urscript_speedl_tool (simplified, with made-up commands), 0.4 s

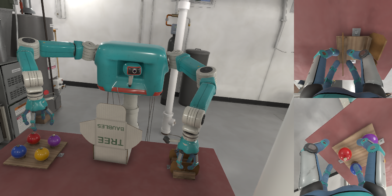R -463 460 756, -1 100 2, 16 2 -99, 88, tips 0 -51 123, 51 0 123, 0 51 123, -51 0 123. L 201 503 599, 2 100 0, -67 1 74, 29, tips 0 22 123, 21 0 123, 0 -21 123, -21 0 123. Base. Camera 564, 3 36 93, 100 -9 0

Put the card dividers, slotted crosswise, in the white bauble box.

right: speedl(in_tool([0.000, 0.000, 0.000, 0.00, 0.00, 0.00]), a=5)
right: rq_move(76)
right: set_thumb([0.000, 0.000, 0.000])
right: set_index([0.000, 0.000, 0.000])
right: set_middle([0.000, 0.000, 0.000])
right: set_ring([0.000, 0.000, 0.000])
left: speedl(in_tool([0.000, 0.000, 0.000, 0.00, 0.00, 0.00]), a=5)
left: rq_move(212)
left: set_thumb([0.000, -0.014, 0.000])
left: set_index([-0.011, 0.000, 0.000])
left: set_middle([0.000, 0.011, 0.000])
left: set_ring([0.011, 0.000, 0.000])
set_base([0.000, 0.000, 0.000])
